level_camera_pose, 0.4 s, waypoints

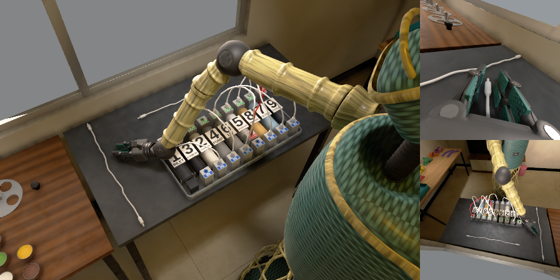R -367 1262 825, -89 40 20, 22 0 97, 28. Base. Camera 1295, 1 82 58, 100 -2 0
R408815456411540520522500597028 B500500500

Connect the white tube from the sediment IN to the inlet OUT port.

R410816457414549509511501599025
